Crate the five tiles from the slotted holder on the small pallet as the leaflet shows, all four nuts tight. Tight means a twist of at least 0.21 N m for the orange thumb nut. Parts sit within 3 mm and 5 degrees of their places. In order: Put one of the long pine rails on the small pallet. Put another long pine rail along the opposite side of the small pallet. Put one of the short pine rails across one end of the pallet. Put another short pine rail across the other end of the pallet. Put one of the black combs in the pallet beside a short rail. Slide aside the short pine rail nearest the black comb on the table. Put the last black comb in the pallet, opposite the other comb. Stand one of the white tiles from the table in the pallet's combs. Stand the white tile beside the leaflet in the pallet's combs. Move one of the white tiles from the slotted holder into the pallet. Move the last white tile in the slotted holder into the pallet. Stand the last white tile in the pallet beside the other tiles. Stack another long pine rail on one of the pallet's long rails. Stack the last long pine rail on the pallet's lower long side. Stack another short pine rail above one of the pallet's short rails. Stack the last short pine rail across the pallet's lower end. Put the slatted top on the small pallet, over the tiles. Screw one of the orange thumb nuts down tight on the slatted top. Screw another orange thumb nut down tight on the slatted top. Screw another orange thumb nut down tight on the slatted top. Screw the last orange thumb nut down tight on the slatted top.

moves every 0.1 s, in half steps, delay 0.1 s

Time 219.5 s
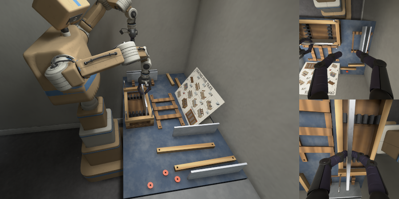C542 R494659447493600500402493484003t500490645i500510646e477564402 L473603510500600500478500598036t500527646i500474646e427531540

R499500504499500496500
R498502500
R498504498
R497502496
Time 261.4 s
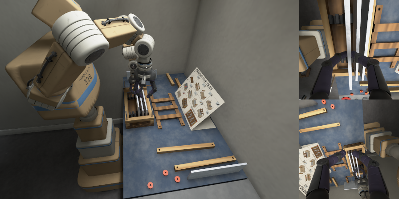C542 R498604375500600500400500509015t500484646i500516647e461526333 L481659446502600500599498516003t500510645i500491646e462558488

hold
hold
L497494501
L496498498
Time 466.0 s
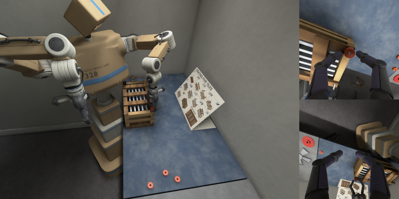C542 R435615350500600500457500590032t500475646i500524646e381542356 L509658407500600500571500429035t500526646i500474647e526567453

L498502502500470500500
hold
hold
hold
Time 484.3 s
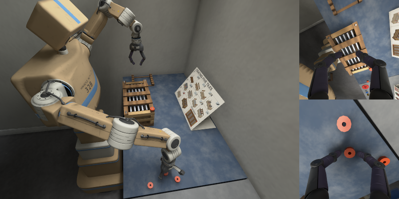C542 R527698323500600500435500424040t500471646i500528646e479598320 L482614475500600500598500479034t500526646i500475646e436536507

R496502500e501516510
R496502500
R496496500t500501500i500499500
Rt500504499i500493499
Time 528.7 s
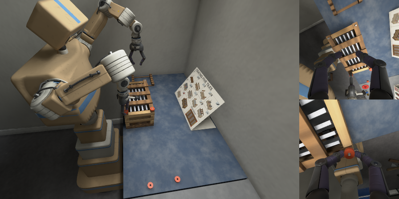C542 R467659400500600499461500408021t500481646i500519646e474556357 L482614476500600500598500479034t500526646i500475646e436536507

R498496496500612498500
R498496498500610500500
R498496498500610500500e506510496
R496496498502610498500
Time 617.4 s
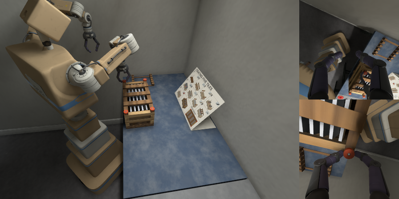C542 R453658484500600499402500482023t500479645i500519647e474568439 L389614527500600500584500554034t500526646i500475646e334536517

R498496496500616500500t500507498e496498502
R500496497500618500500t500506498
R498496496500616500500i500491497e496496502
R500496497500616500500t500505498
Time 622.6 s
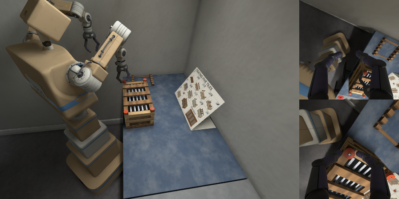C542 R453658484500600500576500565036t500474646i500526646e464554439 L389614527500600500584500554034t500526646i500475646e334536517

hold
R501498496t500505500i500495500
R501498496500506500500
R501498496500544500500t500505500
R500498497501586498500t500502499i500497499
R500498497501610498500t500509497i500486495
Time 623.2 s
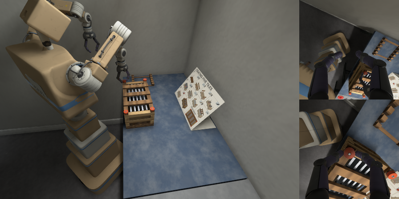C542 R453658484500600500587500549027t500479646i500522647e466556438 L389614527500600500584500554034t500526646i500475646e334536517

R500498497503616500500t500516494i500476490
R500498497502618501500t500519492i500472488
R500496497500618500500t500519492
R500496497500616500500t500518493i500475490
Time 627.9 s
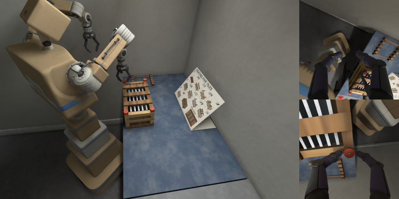C542 R453657484500600499402500478035t500473646i500525647e468557438 L389614527500600500584500554034t500526646i500475646e334536517

R500498497502378501500
R500498497500376500500e497502503
R498496496500376500500e499504504
R500498497500376500500e500504503
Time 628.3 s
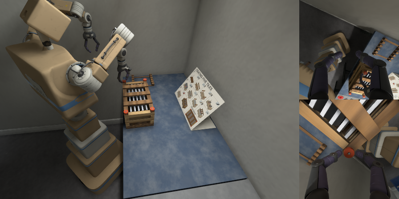C542 R453657484500600499454499411035t500473646i500525647e468557438 L389614527500600500584500554034t500526646i500475646e334536517

R500498497500376500500e499502502
R498498499500374500500e500506503
R500498497500374500500
R500498497500374500500e500502500
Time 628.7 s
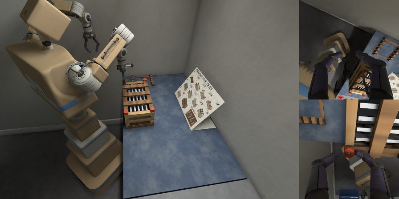C542 R453657484500600499539499408035t500473646i500525647e467557439 L389614527500600500584500554034t500526646i500475646e334536517

R498496496502374501500e503504500
R500496497502378501500
R501498496500374500500e500500500
R500498497500376500500e502504501
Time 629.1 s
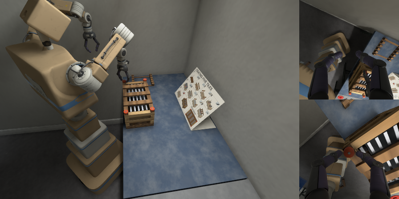C542 R453657484501600500596499472035t500473646i500525647e467557438 L389614527500600500584500554034t500526646i500475646e334536517

R500498497500376500500e502504501
R500502497500374500500
R500504497500384500500
R500504497502424501500
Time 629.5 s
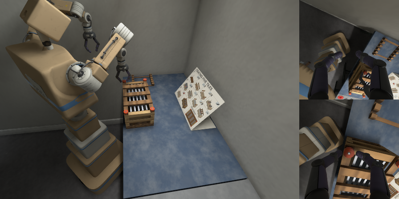C542 R453658484501600500584500555035t500473646i500525647e466556438 L389614527500600500584500554034t500526646i500475646e334536517

R500502497502470501500
hold
R500498497
hold
hold
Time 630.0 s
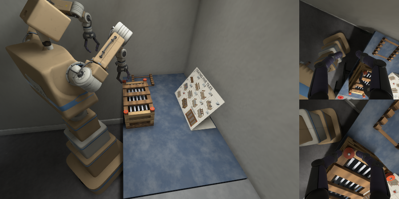C542 R453659484500600501576500565035t500473646i500525647e466555438 L389614527500600500584500554034t500526646i500475646e334536517

hold
Rt500504500i500495500
hold
Rt500504500i500495500
Rt500500501i500499499
Rt500506499i500490497
Rt500513495i500480492
Rt500518493i500473489
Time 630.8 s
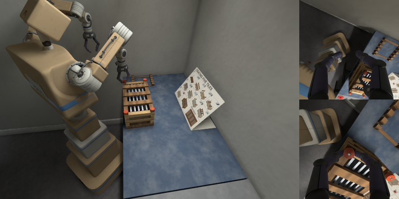C542 R453659484500600501576500565024t500479646i500520646e466555438 L389614527500600500584500554034t500526646i500475646e334536517

R498496496t500515494i500477490
R498496496500524500500t500514495i500478491
R498496496500568500500t500512496i500480493
R497496497500600500500t500511496i500482493
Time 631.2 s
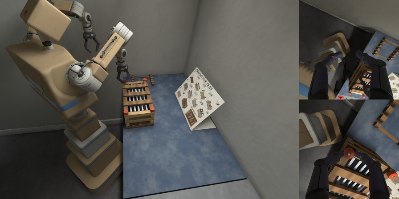C542 R453659484500600501588500548022t500480645i500519646e467556438 L389614528500600500584500554034t500526646i500475646e334536517

R498496496500612500500t500510497i500483494
R498496496500616500500t500509497i500484494
R498496496500616500500t500508497i500485495
R498498499502618501500t500508497i500486495
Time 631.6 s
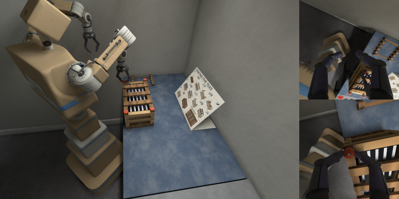C542 R453659484500600500595500470022t500480646i500519646e470561438 L389614528500600500584500554034t500526646i500475646e334536517

R498496499502614501500t500507498i500487496
R500496497500614500500i500488496
R500496497499618502500
R498498499500616500500i500489496
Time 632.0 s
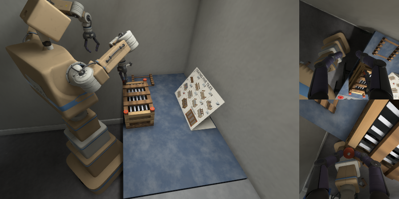C542 R453659484500600500543500410023t500479646i500519646e474566438 L389614527500600500584500554034t500526646i500475646e334536517

R500498497500614500500t500506498i500490497e506518502
R500496497500616500500t500505498i500491497
R500496497500616500500e502506501
R500498497500618500500i500492497
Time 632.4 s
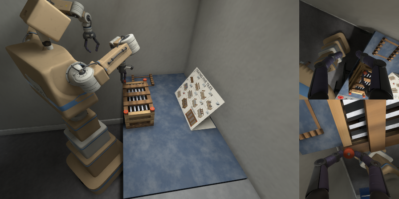C542 R453659484500600500463500407023t500479646i500519646e475569438 L389614527500600500584500554034t500526646i500475646e334536517

R500496497500614500500i500491497e497496500
R500496497502616501500t500506498i500490497e497496500
R500496497500614500500t500507498i500489496e496496502
R500498497500614500500i500488496e497502503
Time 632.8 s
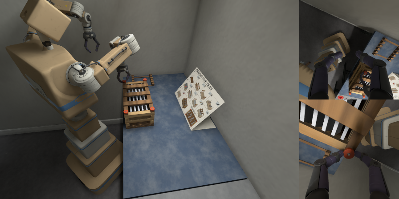C542 R453659484500600501408500462023t500479646i500519646e475569438 L389614527500600500584500554034t500526646i500475646e334536517

R500498497499616502500t500508498e497502503
R500496497502616501500t500507498e499502502
R500496497502618501500e499502502
R498496496500614500500t500506498i500489496e499502502
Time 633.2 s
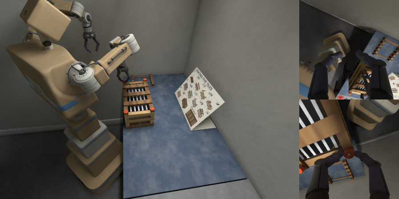C542 R453659484500600501410500543023t500479646i500519646e475569438 L389614527500600500584500554034t500526646i500475646e334536517

R498496496499614502500t500505499i500490497e497502503
R500496497499614502500i500491497e496496502
R501496496502616501500
R500496494500616500500t500504498i500492497e500500500
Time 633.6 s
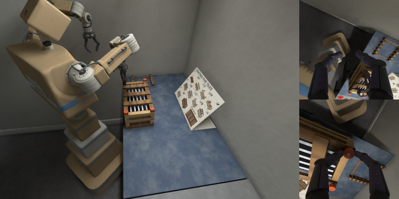C542 R453659484500600501467500595023t500479646i500519646e475569438 L389614528500600500584500554034t500526646i500475646e334536517

R498498496500618500500t500503499i500493498
R498496496500590500500t500501499i500494498e499502502
R500496497502548501500t500503499i500491497
Rt500504499i500489497
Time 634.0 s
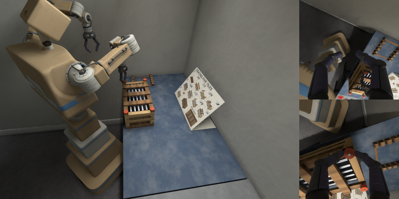C542 R453659484500600501529500596024t500479646i500520647e475569438 L389614528500600500584500554034t500526646i500475646e334536517

R501498496500502500500t500506498i500487496
hold
Ri500489496
Rt500503499i500494498
Rt500499500i500499500
Rt500497500i500502500
Rt500497500i500503500
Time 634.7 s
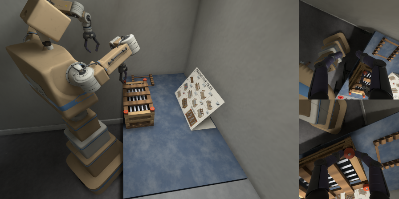C542 R453659484500600500530500596026t500478646i500521647e475569438 L389614527500600500584500554034t500526646i500475646e334536517

hold
hold
R497494497500474500500t500497500i500503500
R497490497500426500500i500503500
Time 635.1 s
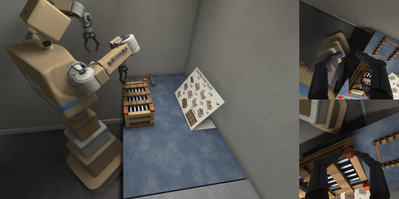C542 R453658484500600500524500597031t500476646i500523647e475569438 L389614527500600500584500554034t500526646i500475646e334536517

R498490496500390500500
R498494496500378500500
R498496496500376500500e483474501
R500498497500378500500
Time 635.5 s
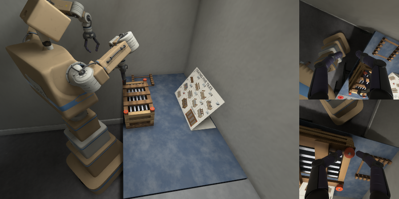C542 R453658484500600500445500584035t500474646i500526647e473564438 L389614527500600500584500554034t500526646i500475646e334536517

R500498497500376500500
R500498497500372500500
R500496497500378500500e480476501
R500496497500374500500
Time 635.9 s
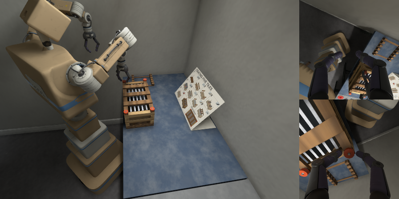C542 R453658484500600500401500511035t500473646i500526647e470559438 L389614527500600500584500554034t500526646i500475646e334536517

R500496497500378500500e487488502
R500498497502376501500
R500498497502376501500e499500502
R500498497500376500500e503508503
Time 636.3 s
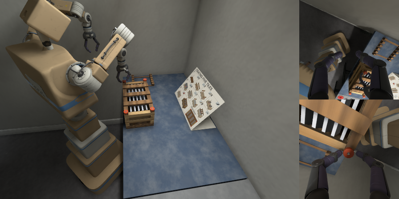C542 R453658484499600500428500431035t500473646i500526647e468557438 L389614527500600500584500554034t500526646i500475646e334536517

R500498497500376500500
R500498497500378500500e497502503
R498496496501376498500e500504503
R498496496501374498500e502504501
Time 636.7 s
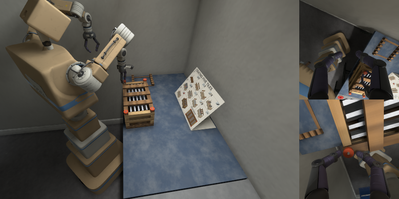C542 R453657484500600500508500400035t500473646i500526647e468557438 L389614527500600500584500554034t500526646i500475646e334536517

R500498497500376500500e497502503
R500498497500374500500e496504505
R498498499500374500500
R500498497500374500500e497502503
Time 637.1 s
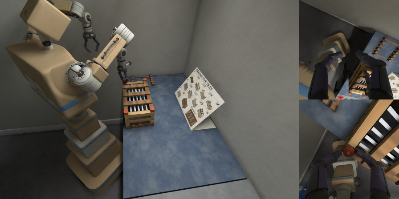C542 R453658484500600500582500442035t500473646i500526647e467557438 L389614527500600500584500554034t500526646i500475646e334536517

R500496497500376500500e504506501
R500498497500378500500
R500500497500378500500
R500502497500376500500
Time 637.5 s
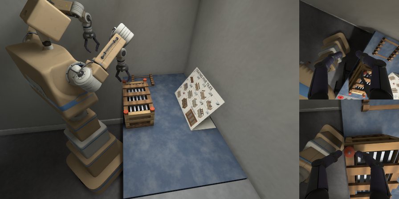C542 R453658484501600500596499527035t500473646i500526647e466556438 L389614527500600500584500554034t500526646i500475646e334536517

R498504496499404502500
R500502497500448500500
R500500497
hold
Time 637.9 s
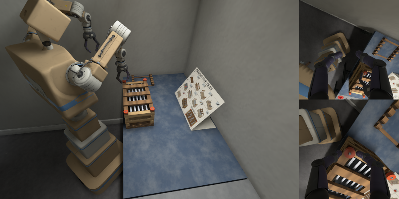C542 R453659484501600500576499566035t500473646i500526647e464554439 L389614527500600500584500554034t500526646i500475646e334536517

hold
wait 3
R501498498t500504501i500494500
R500498500500506500500
R500498500502540501500t500505500i500494500
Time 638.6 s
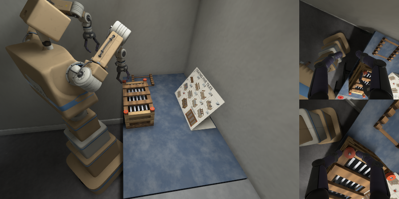C542 R453659484501600500577500564029t500476646i500522647e464554439 L389614527500600500584500554034t500526646i500475646e334536517

R500498497502580501500t500506500i500498500
R501498496500600500500t500507498i500490497
R500498497500606500500t500515494i500477490
R500498497501606498500t500521490i500467484
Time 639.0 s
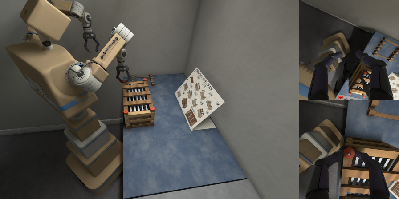C542 R453659484500600500600500506023t500480646i500520647e468558439 L389614527500600500584500554034t500526646i500475646e334536517

R500496497501604498500t500519491i500470485
R500496497501604498500t500521491i500469486
R500496497501608498500
R500496497501608498500i500469485
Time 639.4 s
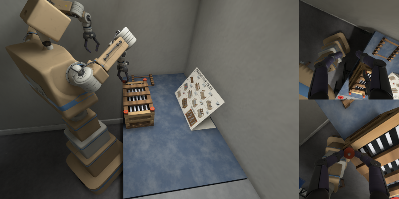C542 R453659484501600500578499437021t500481646i500519646e471562439 L389614527500600500584500554034t500526646i500475646e334536517

R500496497500600500500
R500496497500564500500t500520491i500470486
hold
Rt500519492i500471487
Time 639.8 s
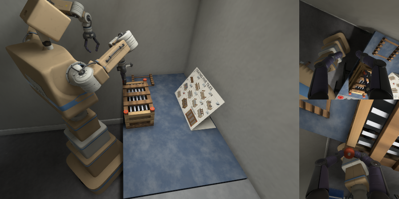C542 R453659484501600500540499408021t500481646i500519646e472565439 L389614528500600500584500554034t500526646i500475646e334536517

R501496496500500500500i500472487
R501496496502508501500
R500496497503544500500
R500496497501582498500
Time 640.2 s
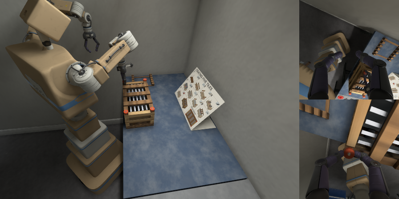C542 R453659484501600500530500405021t500481646i500519646e473566439 L389614528500600500584500554034t500526646i500475646e334536517

R500496497500604500500
R500496497502608501500e503514503
R501496496503610500500e499502502
R501496496501608498500
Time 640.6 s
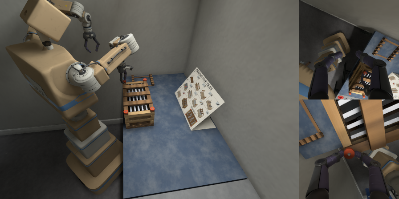C542 R453659484501600500457501410021t500481646i500519646e474568439 L389614528500600500584500554034t500526646i500475646e334536517

R501496496501610498500e495498503
R501496496501612498500
R500496494501610498500e496498502
R500496494503608500500
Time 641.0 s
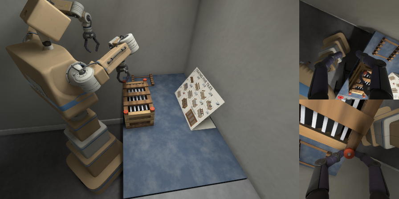C542 R453659484502600500406502465021t500481646i500519646e474569439 L389614528500600500584500554034t500526646i500475646e334536517

R500496494503610500500e496496502
R500496494502610501500
R500496494500608500500e495496503
R498496496500610500500
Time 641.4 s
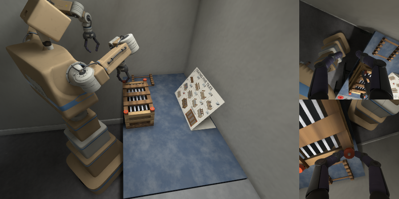C542 R453659484502600500409502540021t500481646i500519646e474569439 L389614528500600500584500554034t500526646i500475646e334536517

R498496496501610498500e495498503
R500496494503608500500
R500496494501610498500e496496502
R498496496500610500500
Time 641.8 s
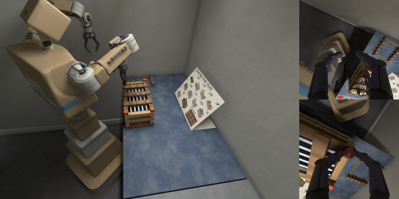C542 R453659484502600499463501593022t500481646i500519646e474569439 L389614528500600500584500554034t500526646i500475646e334536517

R500498497500500500500
hold
hold
hold
